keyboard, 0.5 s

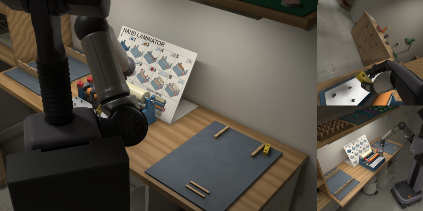R -192 781 1200, 1 100 -1, -96 1 28, 11, tips 13 27 104, 21 50 105, 5 51 105, -8 36 47. Base. Camera 1779, 1 54 84, 100 -2 0

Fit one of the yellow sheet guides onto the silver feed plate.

> a74 r15 w84 e18 x11
